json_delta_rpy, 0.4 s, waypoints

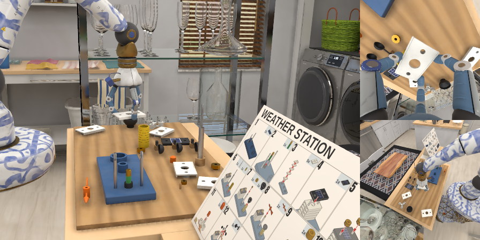R 461 137 1006, 1 1 -100, -26 97 1, 68, tips 0 -48 146, 33 22 146, -32 21 146. Base. Camera 281 -1132 1336, 26 93 -27, 96 -26 3

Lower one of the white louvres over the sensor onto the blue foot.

{"arm": {"position": {"x": -19.4, "y": -124.3, "z": 36.2}, "rotation": {"roll": -0.2, "pitch": 0.4, "yaw": -5.1}, "grip": 0.36, "thumb": {"thumb_x": 0.0, "thumb_y": 12.4, "thumb_z": -1.7}, "index": {"index_x": -5.2, "index_y": -7.5, "index_z": -1.2}, "middle": {"middle_x": 5.1, "middle_y": -7.4, "middle_z": -2.0}}}
